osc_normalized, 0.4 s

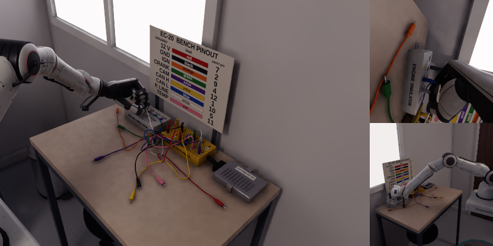R 807 228 76, 30 -82 -49, 94 33 2, 0, tips 20 56 154, 26 76 157, 9 64 89, -15 60 80, -31 59 72. Base. Camera 57 -570 778, 65 51 -57, 65 -76 6

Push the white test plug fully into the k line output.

[-0.002, 0.001, -0.048, 0.000, 0.000, 0.000, 1.00, 0.000, 0.000, 0.000, 0.000, 0.000, 0.000, 0.000, 0.000, 0.000, 0.000, 0.000, 0.000, 0.000, 0.000, 0.000, 0.000, 0.000, 0.000]
